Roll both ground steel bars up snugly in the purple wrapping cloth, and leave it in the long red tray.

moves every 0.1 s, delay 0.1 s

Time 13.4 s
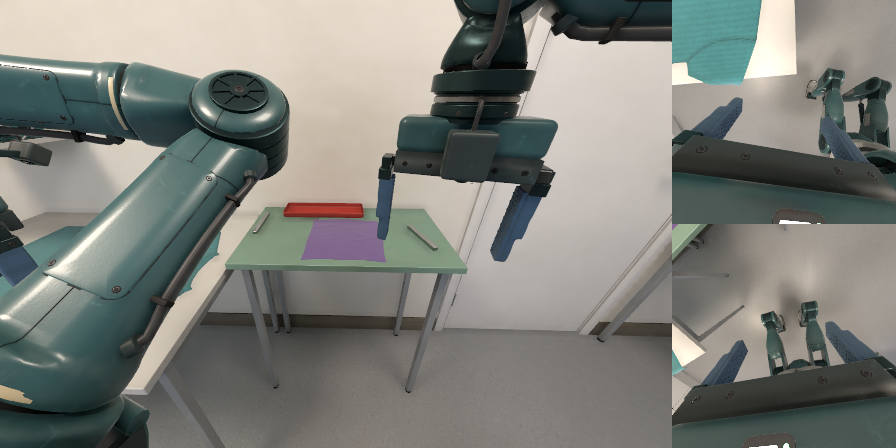C529 R530536304500600500594501466110e592494262 L405550300500600500594500467110e478506313 E520529

hold
B503500501
B511502505
B522504510
B532506514
B541507518
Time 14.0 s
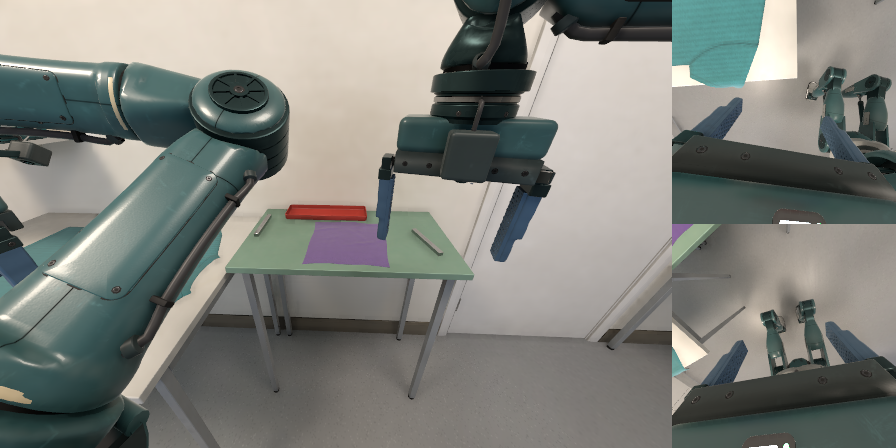C529 R530536304500600501594501466110e592494260 L405550300500600500594500467110e479506312 E520529

B549509522
B555511525
B559512527
B563512529
B564512529
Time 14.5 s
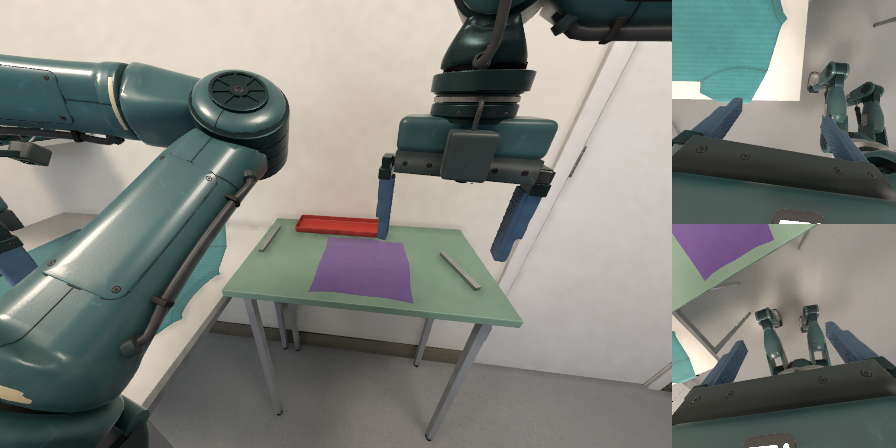C529 R530536304500600500594501466110e591494258 L405550300500600500594500467110e479506310 E520529

B563512529
B560512528
B555511525
B549509522
B542507519
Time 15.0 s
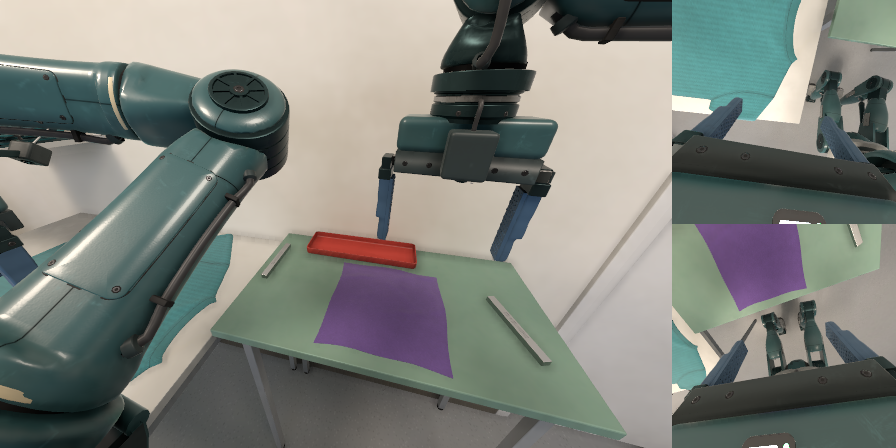C529 R530536304500600500594501466110e591494258 L405550300500600499594500467110e479506311 E520529

B534506515
B524505511
B514503507
hold
hold
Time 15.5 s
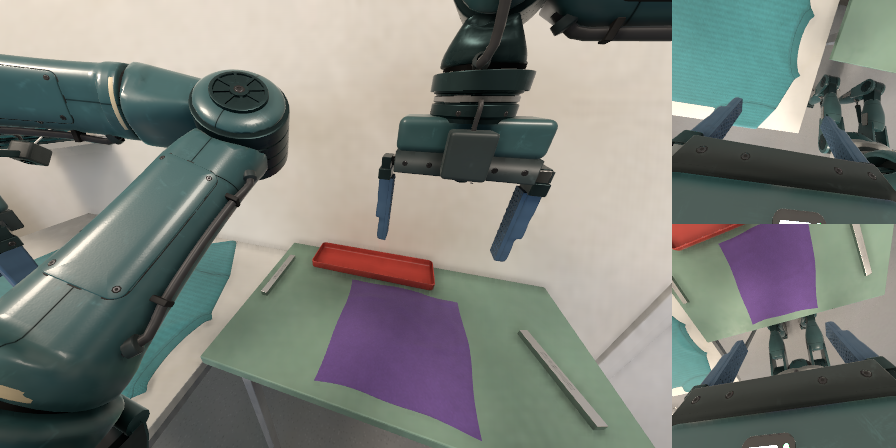C529 R530536304500600500594500466110e592494262 L405550300500600499594500467110e478506313 E520529

hold
hold
hold
E495504
E474520
E448541
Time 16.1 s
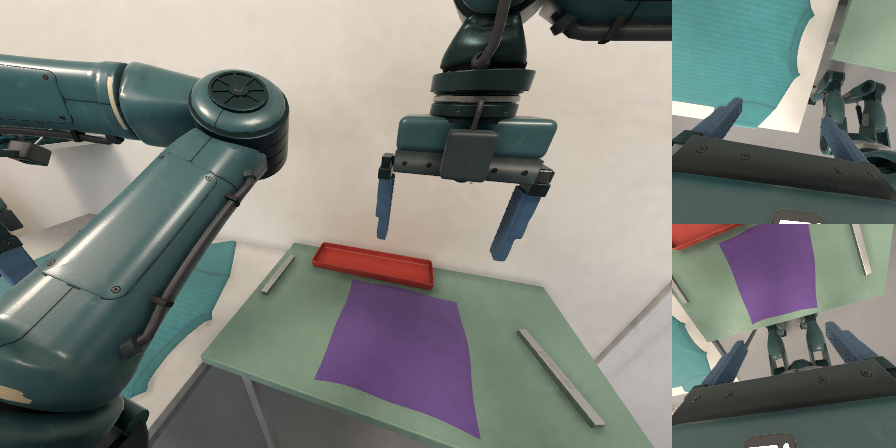C529 R530536304500600500594501466110e591494263 L405550299500600499595500468110e478506313 E519529

E429556
E430555
E452538
hold
hold
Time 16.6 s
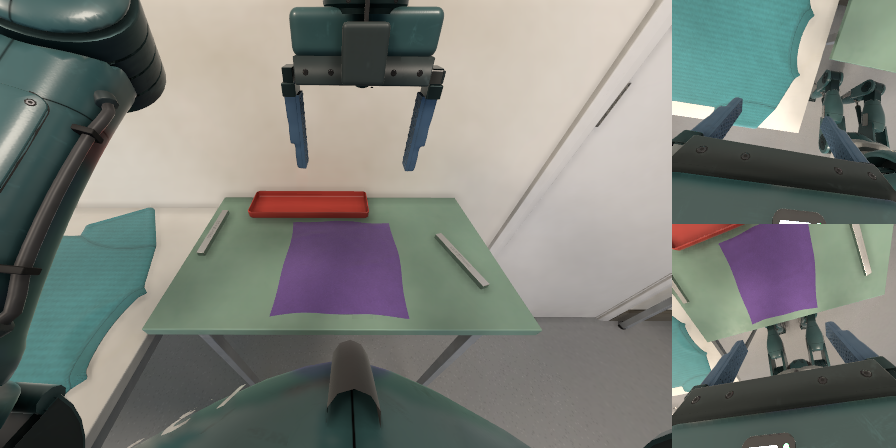C543 R505531311499600500600501497110e577489290 L387545269500600499600500498110e453501304 E502543

hold
hold
hold
hold
R509507502500498500460 L507490480496501497460
R519514504500496500460 L515479461492502494460
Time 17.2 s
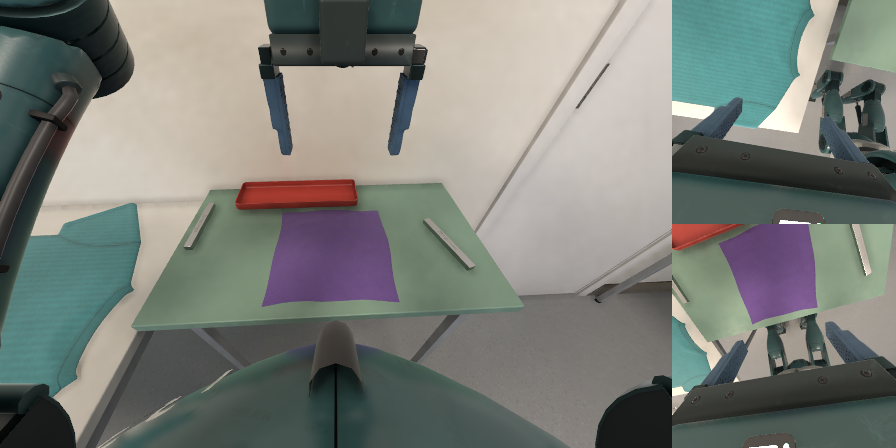C544 R503531312499600500600501500110e575488293 L387544264501600498600499501110e451500303 E500545

R526518504500495500460 L520475455490502492460
R528521505500495500460 L523474456489502492460e498484489
R529522506500495500460 L526473460489501492460e504486490
R531522506500496500466 L530471463488500492464e506490492
R531522507500496500500 L534470468488500491500
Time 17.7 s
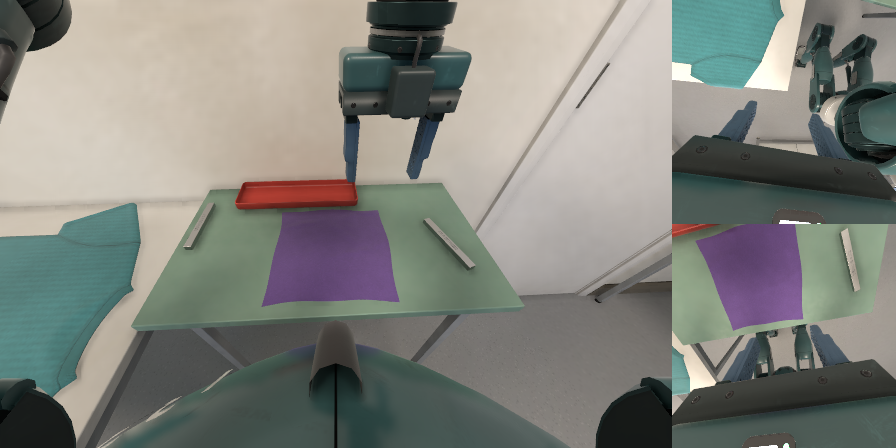C544 R518542315499600500600501510066e588495294 L399529241515597480599485500069e449492298 E500545

R531523507499495499500e527515494 L538469474488499490500
R531523506500495499500 L542468483488498490500
R531523506500496500500 L545468492488498489500e516512506
R532523506500496500500 L547471503490496489500e507525516
R530522506500495500500 L546476512492495489500e498533522
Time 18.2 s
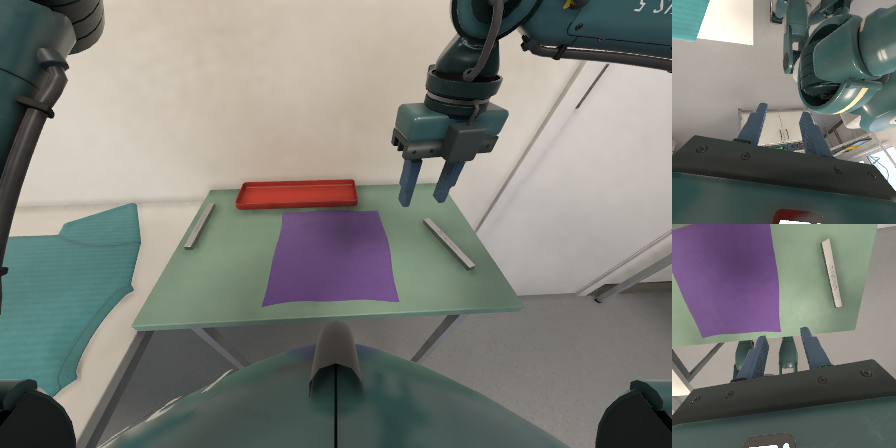C544 R535555318499600500598501518046e604505290 L422512232533586461594467508047e456492297 E500545

R525519505500496500500 L538483518494495490500e495532520
R521515504500497499500 L530489520496496492500e487533519
R519514504500497499500 L526492520498496493500e455545522
R519514504500497500500 L524495523499495494500e421558519
R519514504500497500500 L521499528500495495500e411557505
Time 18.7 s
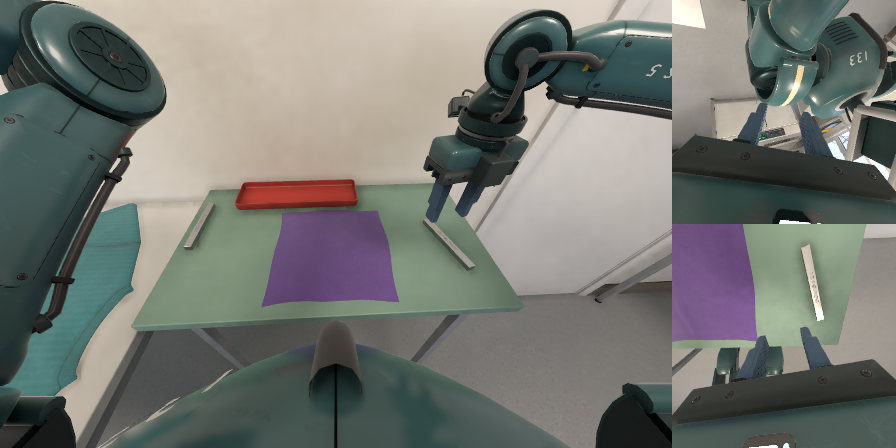C544 R549565321500600500597500525046e614513285 L440505242548577458588456518047e447512308 E500545

R520515504500497500500 L520501529501496495500e425544492
R523517504500497500500 L521505535502495495500e432536481
R525518505500496500500 L521510543503494496500e436533474
R524518505500495499500 L517517548504494498500e445526470
R521515505500496499500 L513522549505495500500e455520470
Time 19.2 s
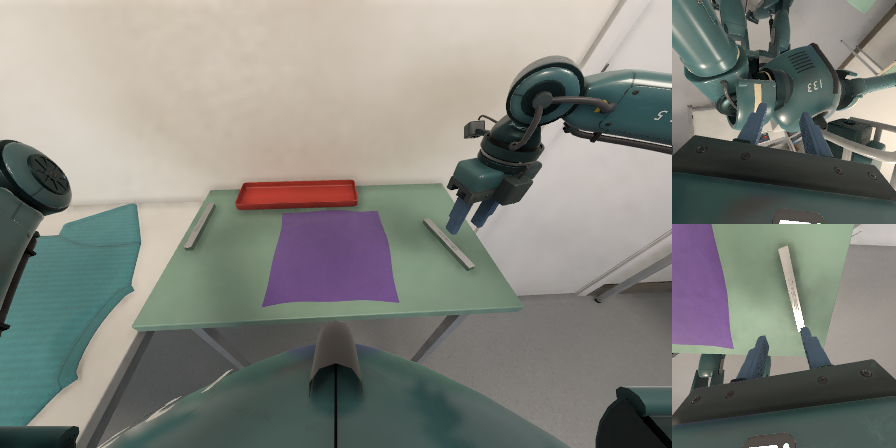C544 R561574323500600500595500532046e621520279 L452509262556575465583449524047e407536303 E500545

R513509503500497500500 L507526548506496502500e463514471
R505503501 L501530546507496503500e468510471
L496533543507497504500e474509474
L493536542507499506500e479506477
L490537540507500508500e482503479
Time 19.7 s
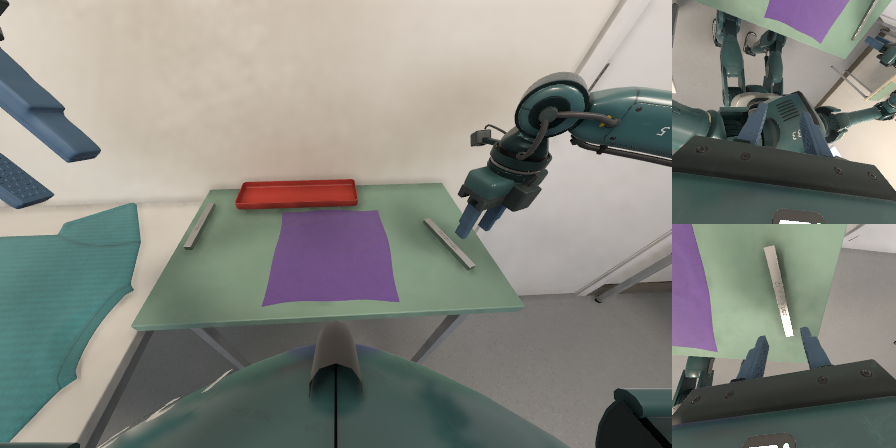C544 R566577324500600500593500536046e624523276 L453524287553581476584452524047e388543288 E500545

L487537537507500508500e484501480
L484539536506501509500e486496481
L482540535506502510500e487493482
L480539534506502511500e490493486
L478539533506503512500e493492490
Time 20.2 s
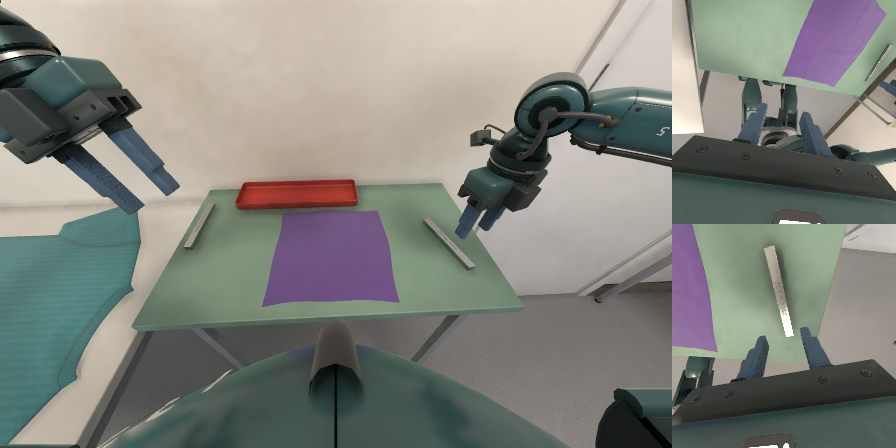C544 R566577324500600500593500536046e624523276 L444546306538591484592465516047e380543278 E500545

L478538533506503512500e495489493
L477537535506503512500e497493496
L476536536506503512500e501499502
R500501500 L476535536507502513500
L475533538507502513500
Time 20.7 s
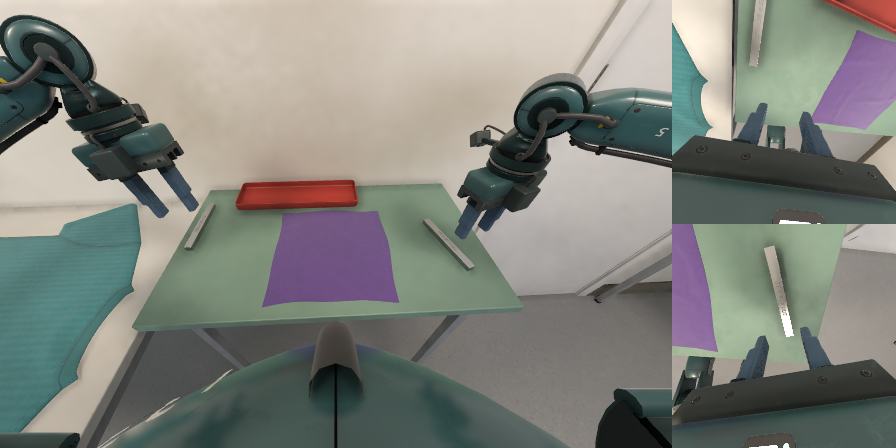C544 R566578324500600500593500536046e624523276 L432567325516598492599485508047e378540275 E500545

L475531539507502513500
L482521528505501509500
L492508511503500504500
hold
L500500500
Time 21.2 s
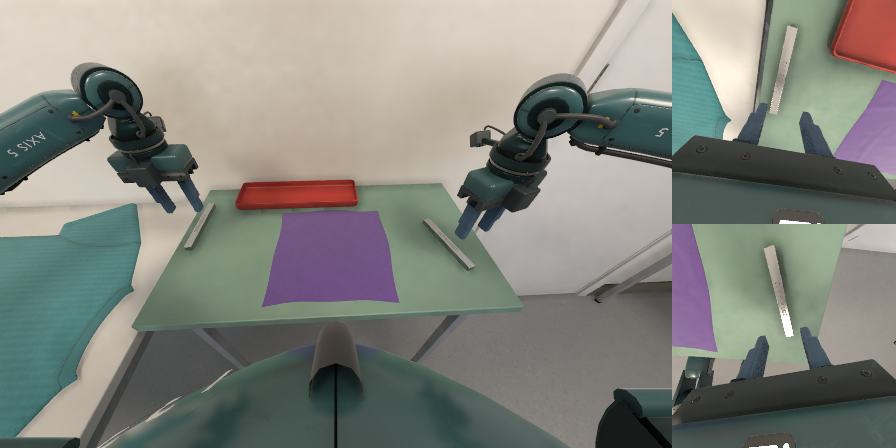C544 R566578324500600500593500536046e624523276 L422578338500600500600500505047e381543279 E500545

hold
hold
R500513504 L497515503500501500500
R500526509 L493529505
R500531511 L492533506500501500500
R500526509500499500500 L493529505500501500500
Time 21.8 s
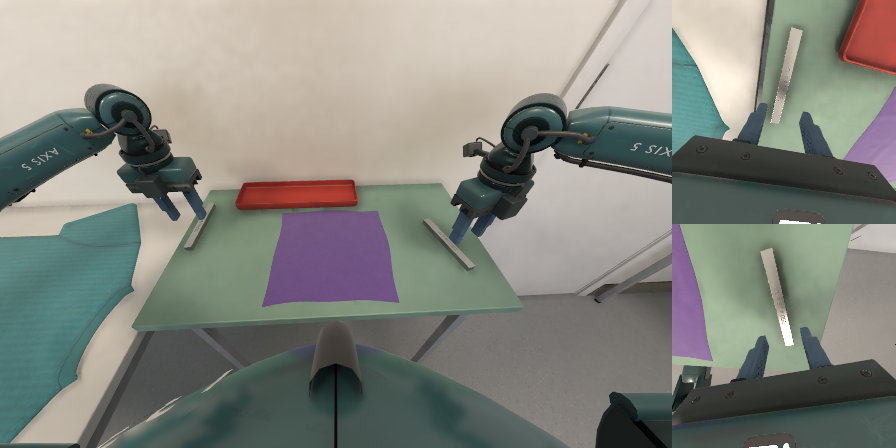C544 R566585326500600500593500536046e623525277 L421586339500600500600500504047e380545278 E500545

R500515505 L496517503
L499505501
R501500500 L500500500
hold
R500500500
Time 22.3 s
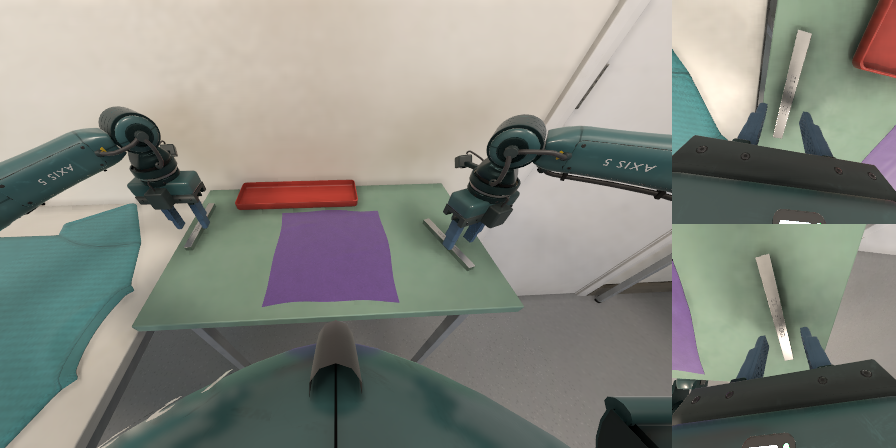C544 R566591328500600500593500537046e622527279 L419592340500600500600500504047e380547278 E500545

hold
R498503503 L500503505
R494509510 L500509512
R493513512500501500500 L500513514
R495512509 L500512511
R498508505 L500508506
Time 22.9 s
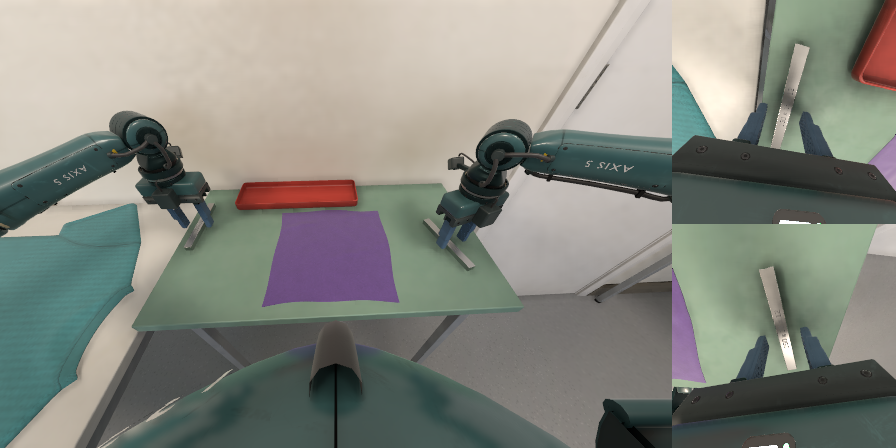C544 R564594332500600500593500536046e620528283 L419595344500600500600500504047e382549280 E500545

hold
hold
R500500500500500500460 L500500500500500500460
R500500500500500500460 L500500500500500500460
R500500500500500500460 L500500500500501500460
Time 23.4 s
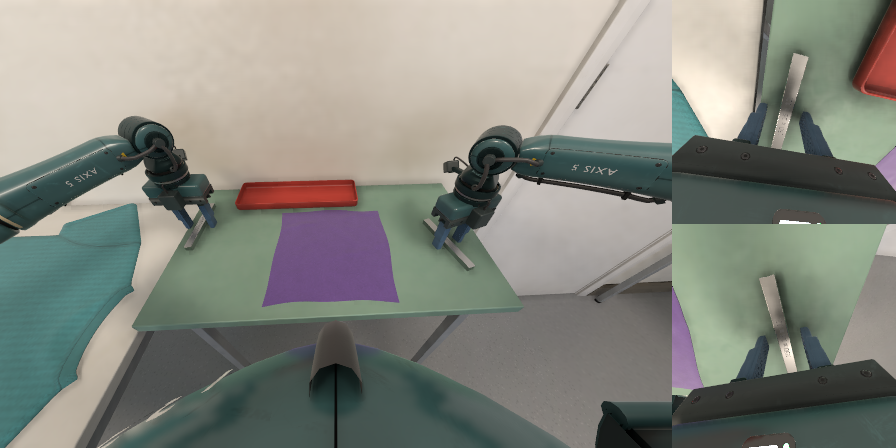C544 R564596333500600500593500536046e619529284 L419598346500600500600500504044e383549281 E500545

L500500500500500500465
L500500500500500500500
hold
R500500500500500500461
hold
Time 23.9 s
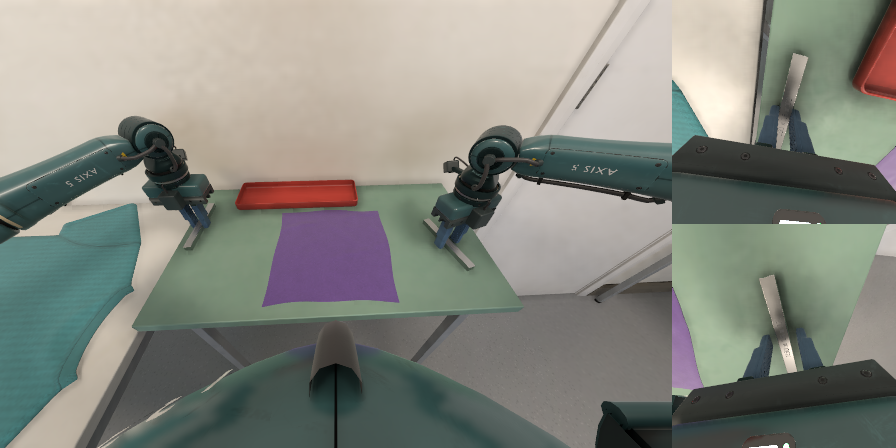C544 R564596333500600500593500536030e619529284 L419598346500600500600500503016e383549281 E500545

hold
hold
hold
hold
R500490500
R499480500500502500500e500491498
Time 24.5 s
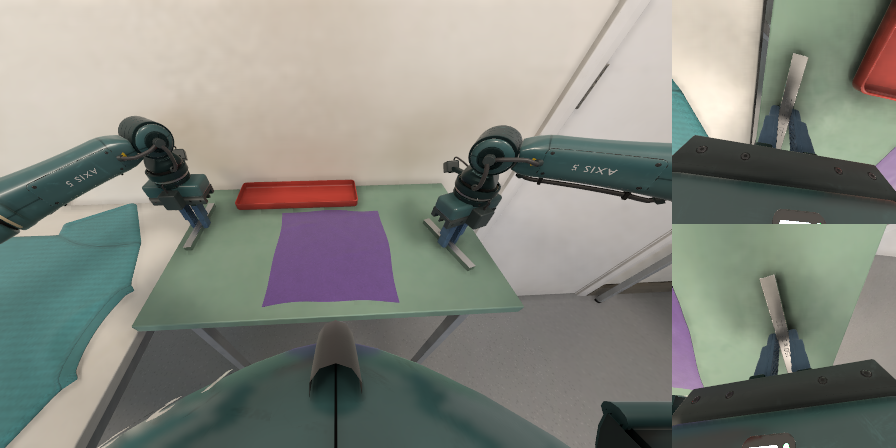C544 R564596333500600500593500536015e619529284 L419598346500600500600500503016e383549281 E500545

R492477499500513500500e497488501
R484480498500525500500e491487507
R472486499500530500500
R463493498500530500500
R458497498500530500500
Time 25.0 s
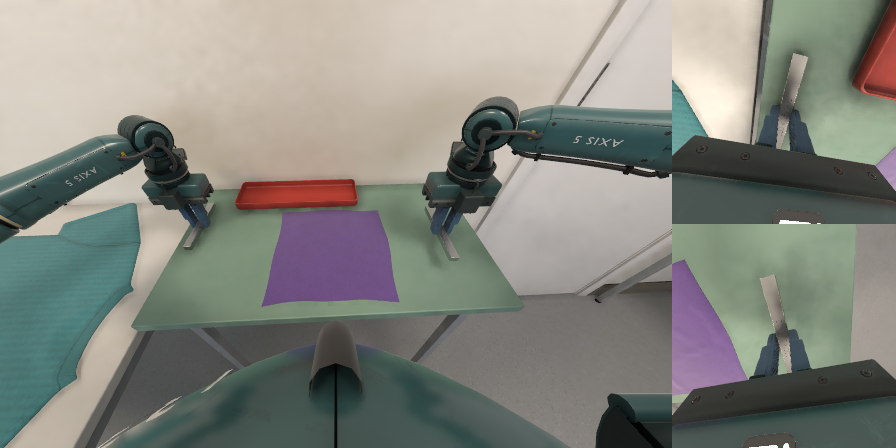C544 R554586332500600500600500499015e616523287 L419597346500600500600500503016e383549281 E500545

R457499497500531500500
R457499497500531500500
R457499498501531500500
R457499498501531500500e466491519
R457499497500531500500e464490517
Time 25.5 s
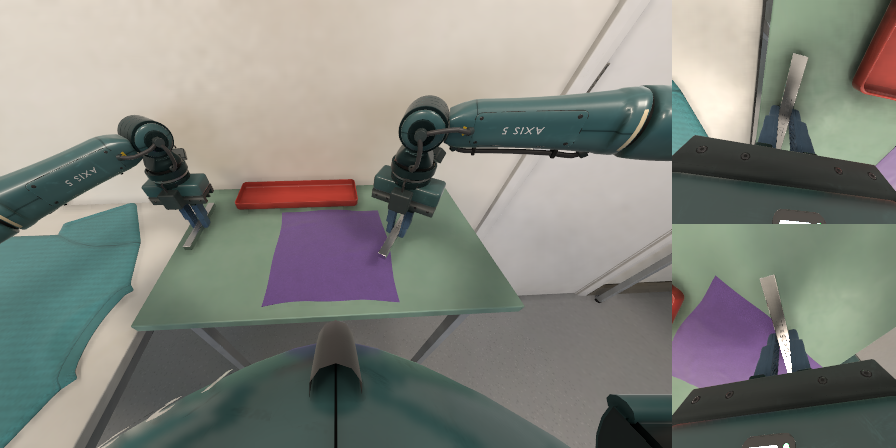C544 R530586331500600500582500443015e600520299 L419597346500600500600500503016e383549281 E500545

R458499497500531500500
R458500497501531500500
R459502498501531500500
R463504498500531501500
R472509498500531501500
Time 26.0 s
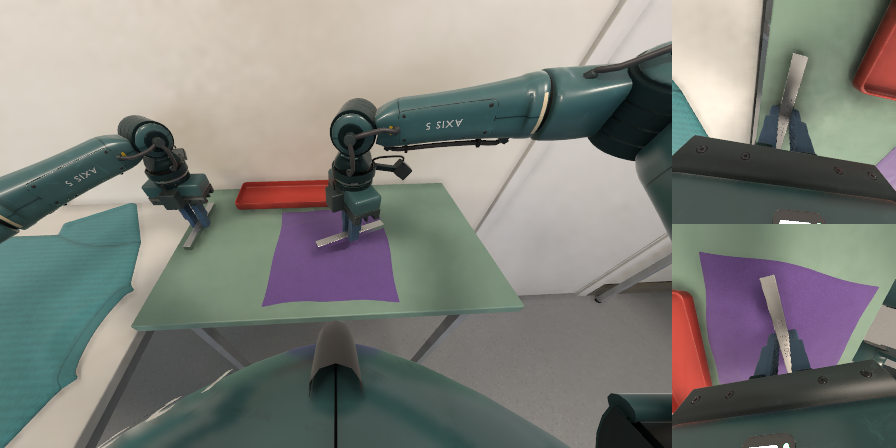C544 R507587329501600500536500407015e579516307 L419597346500600500600500503016e383549281 E500545

R481513499501529500500
R491515500501517500500
R497514500500505500500
R500512500500501500500e498503501
R501509500e500500500
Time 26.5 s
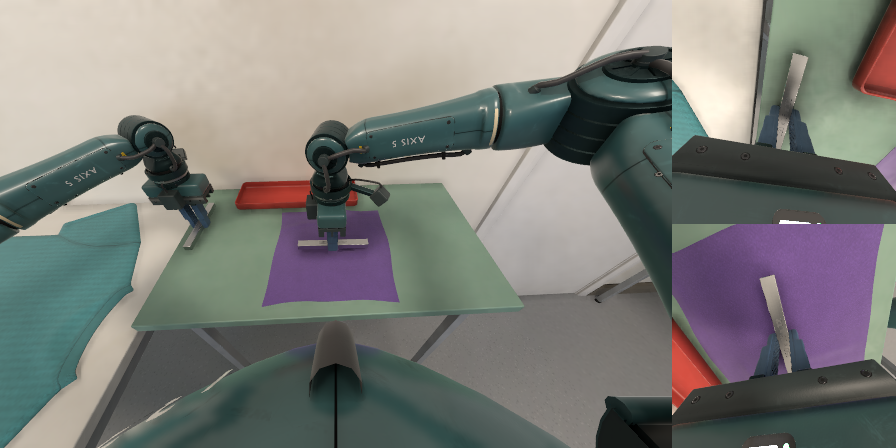C544 R499594329500600500503500400015e570518310 L419597346500600500600500503016e383549281 E500545

R500504500
hold
hold
R501500500500500500510
R501500500500500500505
hold
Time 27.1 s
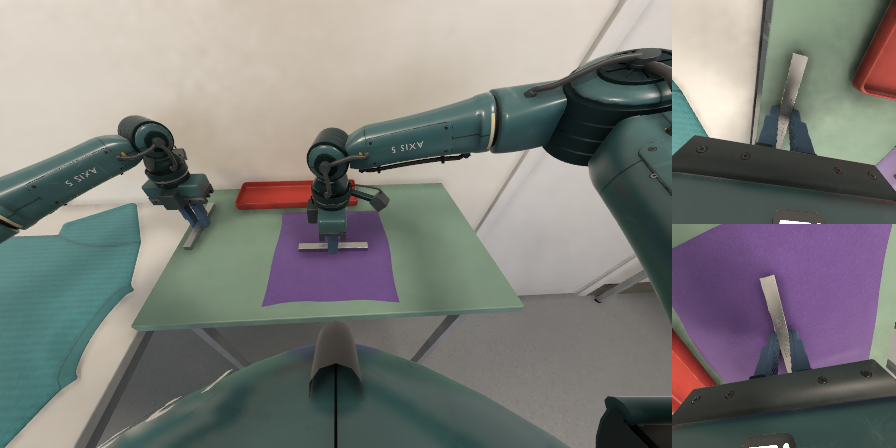C544 R500596329500600500502500400017e569519310 L419597346500600500600500503016e383549281 E500545

hold
R500499500 L500498500
R500490500 L500490500
R500479500 L502481500500498500500
R504471500 L511477498500489500500
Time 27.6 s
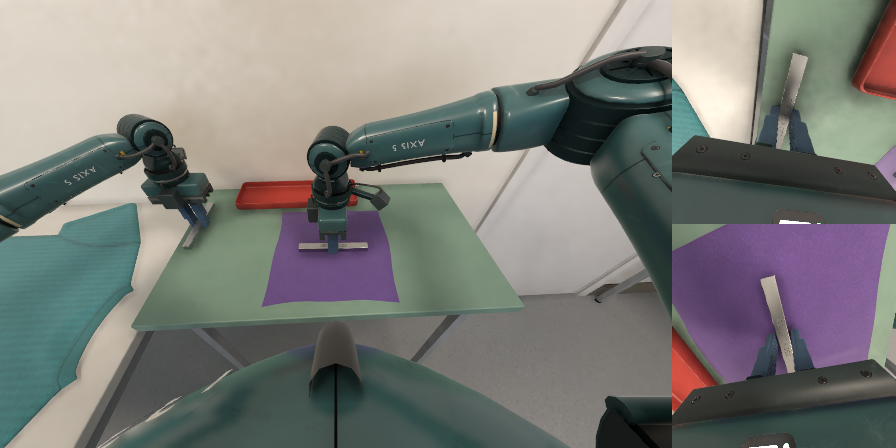C544 R500594329500600500502500400020e570518310 L419596346500600500600500503016e383549281 E500545

R510469503500500500510 L523478497500480500500
R525475508 L537485496500476500500
R539483512 L548493495499475499500e517497520
R546492514 L552498495499474499500e520500521
R548497515 L552498495500474500500
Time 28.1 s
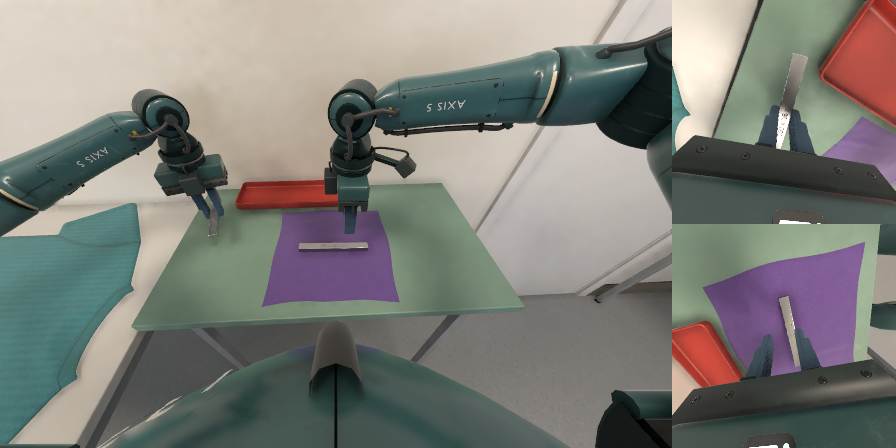C544 R510580332500600500502500400030e580512306 L435587344500600500593500538016e388546288 E500545

R548500515 L552500494500475500500
R549500515499500500500 L552500494500475499500
R548500515e529504485 L552499494499475499500e529494522
R547500515e526503484 L552499494499475499500e531490521
R548500515e524505485 L552499495500474499500
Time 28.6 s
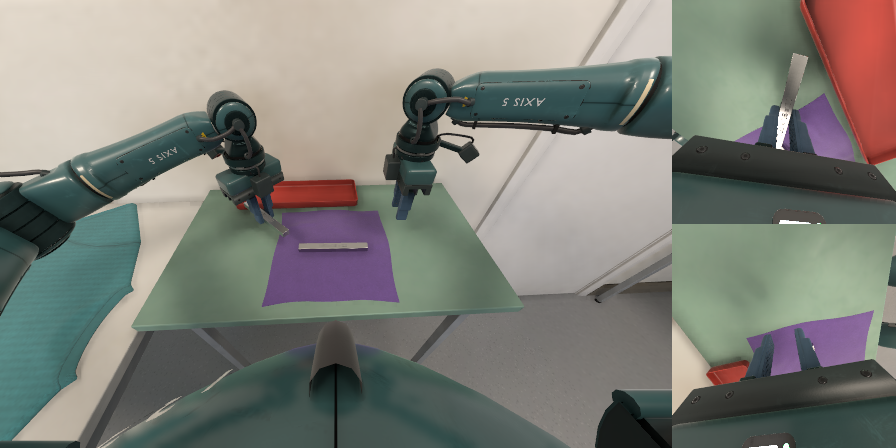C544 R537580341500600500502500400030e599515298 L464587342500600500564500577016e403547300 E500545

R546500514e521506486 L552499495500474500500
R539500512e517506488 L551500494500475500500
R531500510e512504491 L548503494500475499500
R517500505 L537509496500475499500
L526514497499477500500
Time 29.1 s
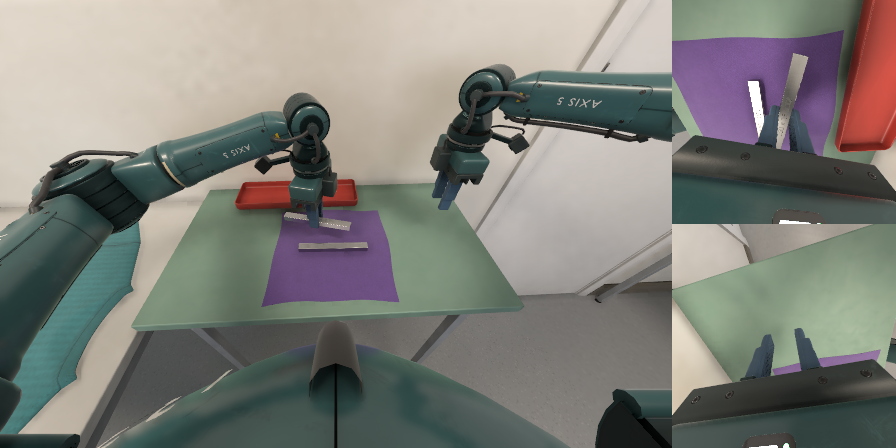C544 R560580348500600500502500400030e609518291 L492588339500600500520500598016e425546310 E500545

L513516499499486499500
L504515500500495499500
L500512500
L500508500
L500504500
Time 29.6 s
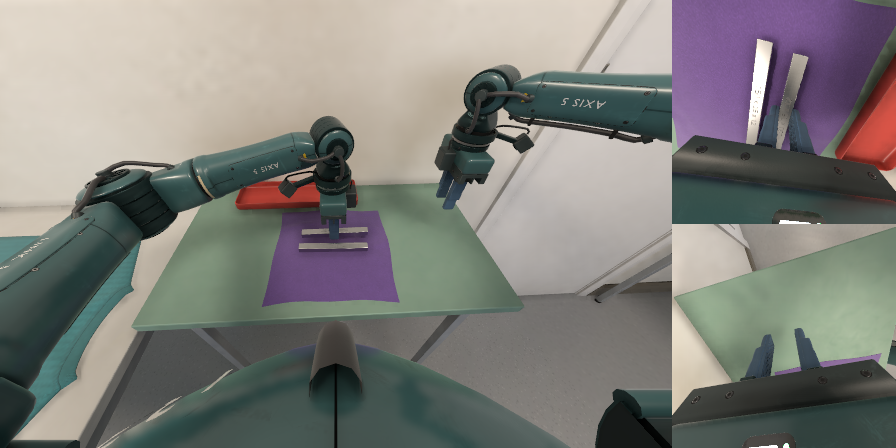C544 R562580348500600500502500400030e610518291 L500596338500600499497501600016e431550311 E500545

L499501500
hold
hold
L500501500500500500510
L500501500500500500505
R498500501 L500499500
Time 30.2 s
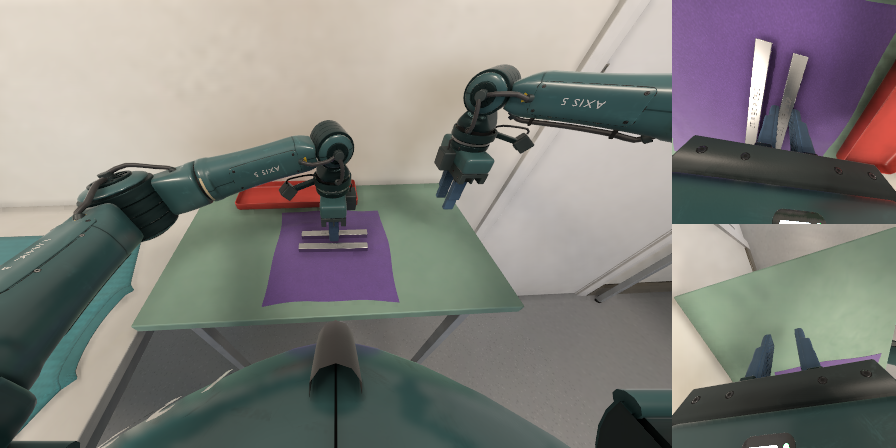C544 R562580348500600500502500400030e610518291 L499597338500600500497500600021e431551311 E500545

R489502504 L500489500
R478505507 L498480501500500500510
R469507509 L491478506
R464508510 L481482512
R461509511 L470489520
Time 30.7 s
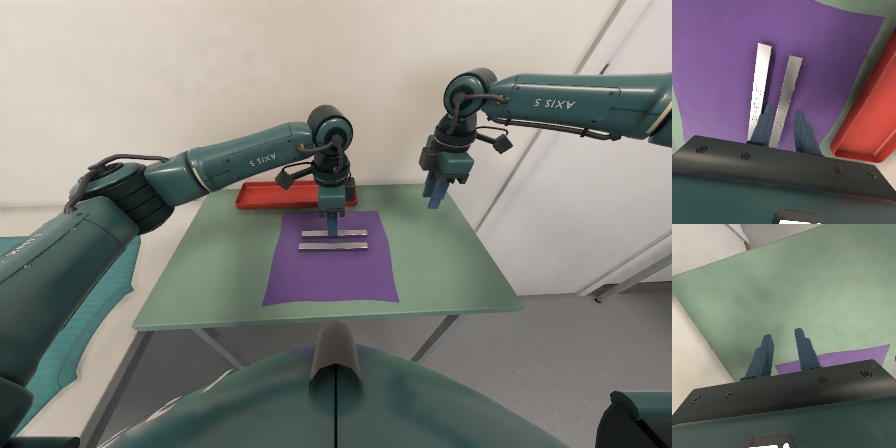C544 R553582351500600500502500400030e603518296 L498590339500600500497500600031e430547311 E500545

R461508511 L463495525
R462508510e468500516 L460498527
R465507510 L461501526501500500500
R470506509 L466504522
R476506507 L475505516
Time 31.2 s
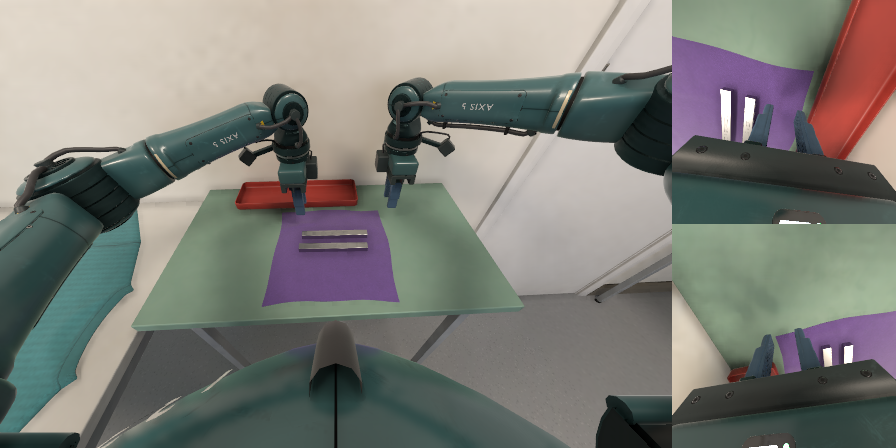C544 R532586357500600500502499400030e586519306 L478587352500600500497500600031e419545308 E500545

R487503504 L487504509
R496500501
hold
R500500500
hold
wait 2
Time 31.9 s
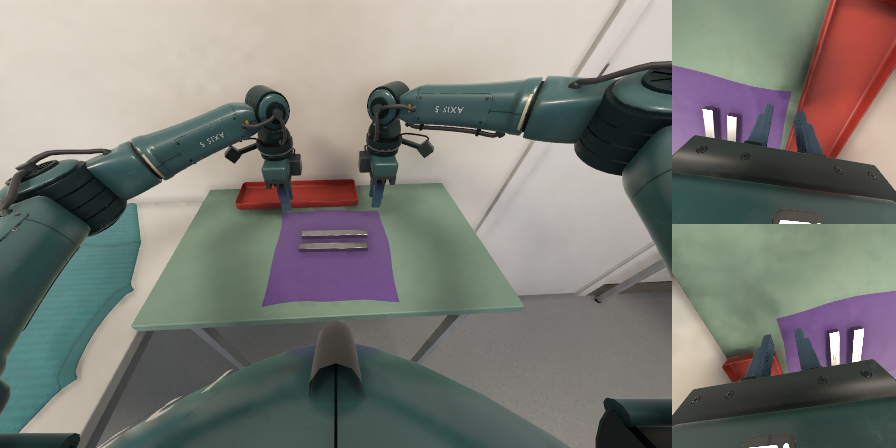C544 R525588359500600500502500400030e580521309 L471589357500600500497500600031e416545307 E500545

R501500499
hold
hold
L500500499
hold
R498504498500500500493 L499504498500500500493
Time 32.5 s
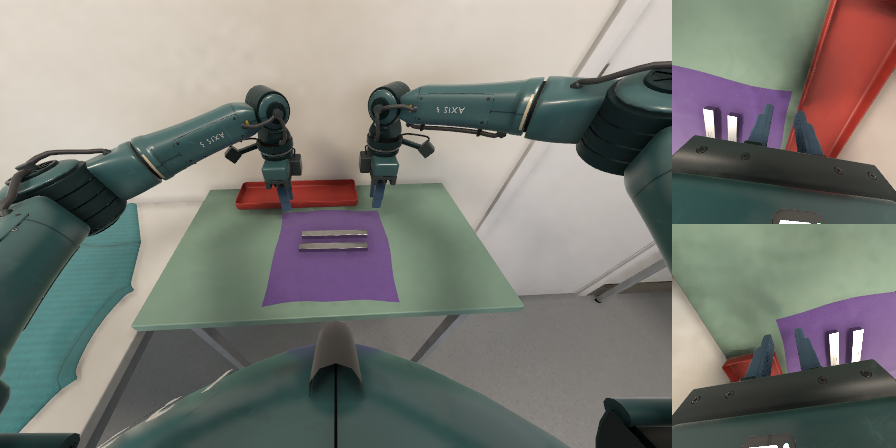C544 R525588359500600500502500400030e580521308 L471589356500600500497500600031e416545307 E500545

R496511495 L498511495
R496516494 L498516495
R498517498 L499517498
R500515500 L500514500
R500511500 L500511500
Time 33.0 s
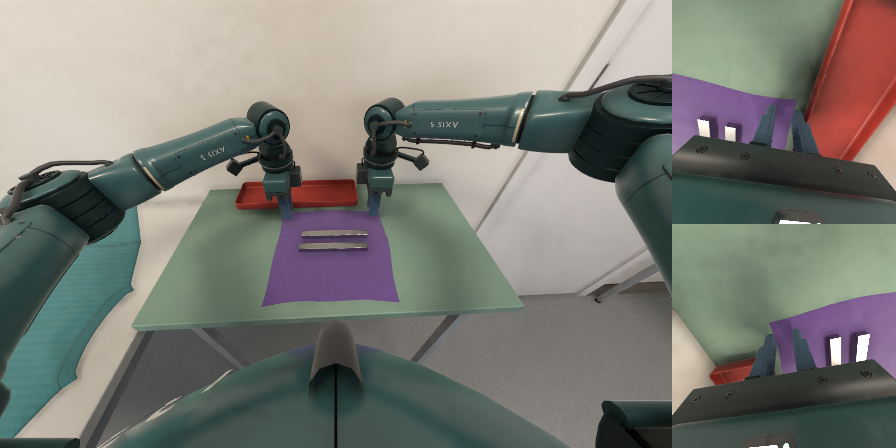C544 R524594357500600500503500400023e580523309 L470595355500600500497500600024e414548306 E500545

R500507500 L500508500
R500505500 L500506500
R500504500 L499506500
hold
hold
R500503499 L500504498
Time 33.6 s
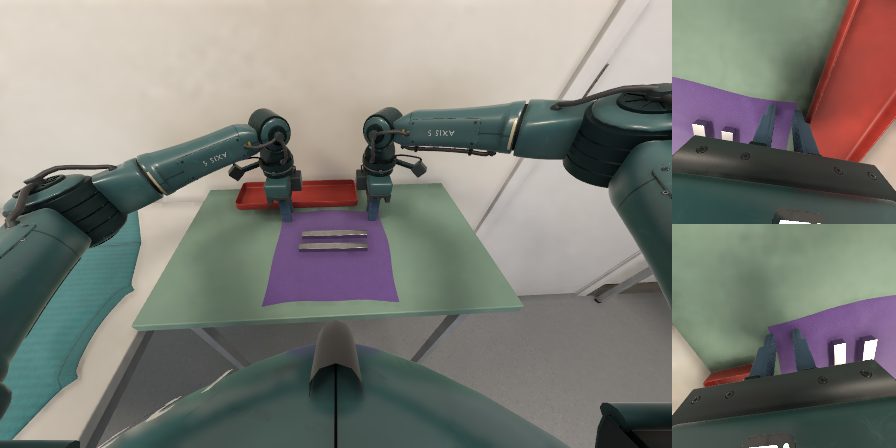C544 R524597357500600500502500400023e580525310 L470597355500600500497500600024e414549306 E500545

R500503497500500500490 L500503497500500500490
R500503496500500500490 L500502496500500500490
R501503496499500500491 L500502496500500500490
R501503496 L499502497500500500495
R500503495499500500493 L500502496500500500494
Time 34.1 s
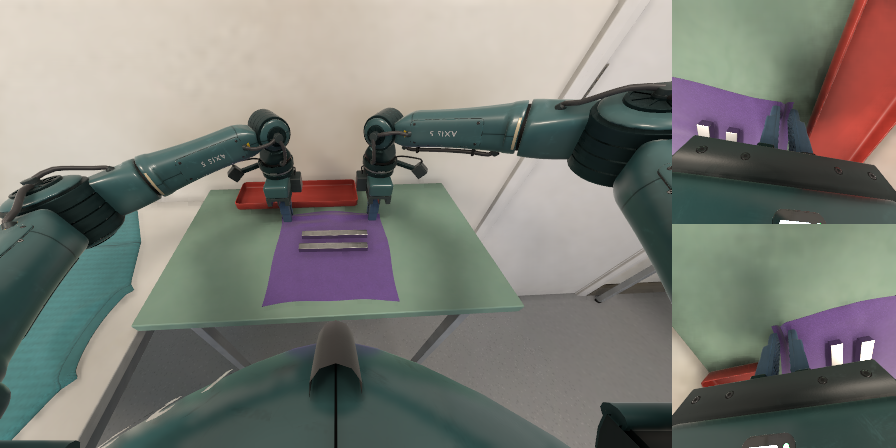C544 R524597356500600500502500400013e581525309 L471597353500600500497500600013e413549306 E500545

R500503496500500500495 L500502497
R501503498 L500502498500500500495
R501503498
hold
hold
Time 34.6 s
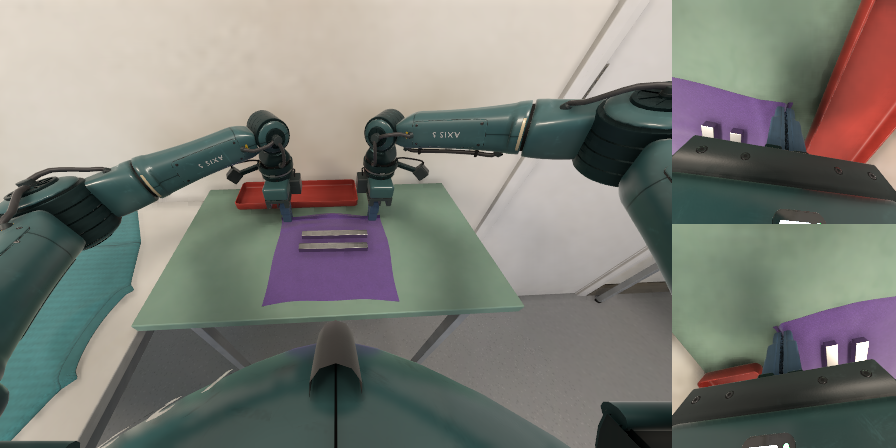C544 R524597354500600501502501400002e582524309 L471597352500600501497499600002e413549305 E500545

L500502499499500500500
hold
L500502500
R501501499 L500500499
R501493493 L500492494
R501482486 L500482487
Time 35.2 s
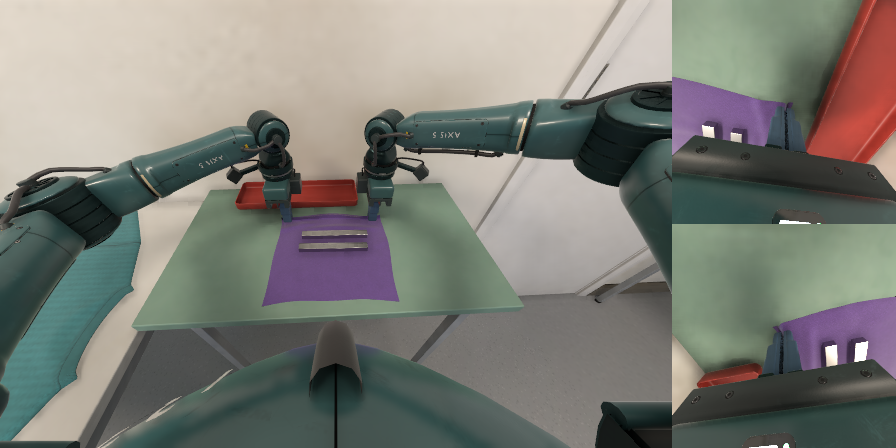C544 R524597354500600500503500400002e582524309 L471597352500600500497500600002e413549305 E500545

R500476475 L500476477
R501480466 L500479468
R502491460 L500491461
R501502458e514491491 L501502459
R501511459499500499500 L501511460
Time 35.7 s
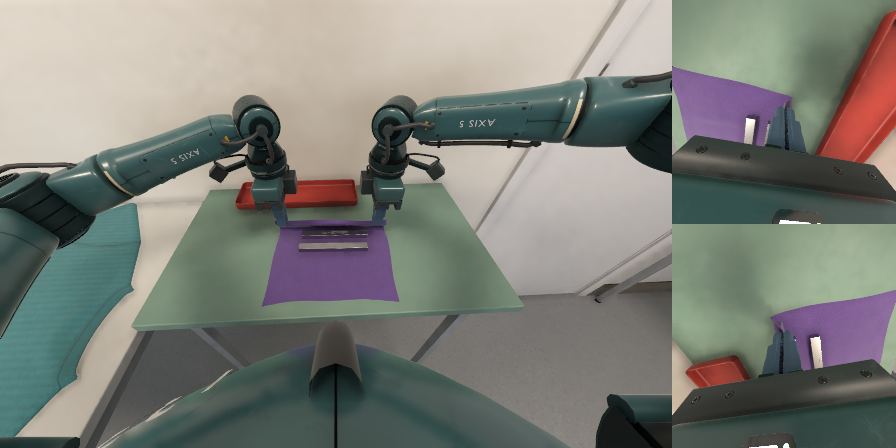C544 R524588339499600501503501400002e590518304 L471588337500600501497499600002e406547302 E500545

R502516462 L500516463
R502516470 L500516471
R501513478 L501513479
R501507488 L500508488
R500502496
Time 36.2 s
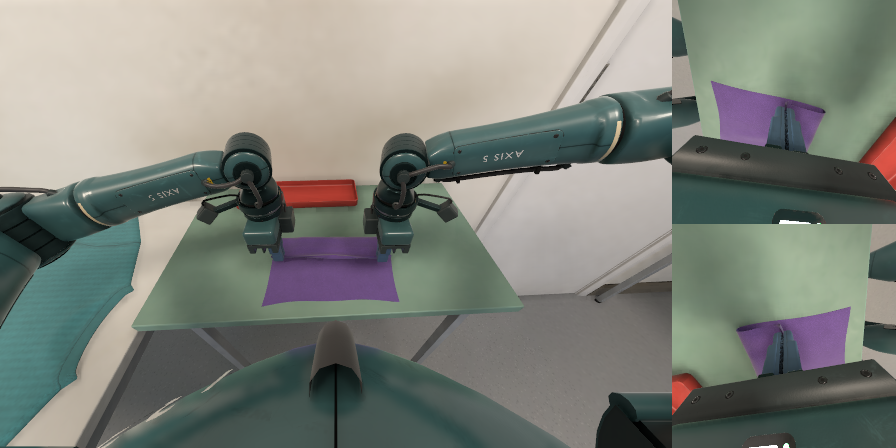C544 R525595320500600500503500400002e594518302 L472595320500600500497500600002e401551298 E500545

hold
hold
R500500500500500500510 L500499500500500500510
R501498500 L500497500
R500490498 L500490498
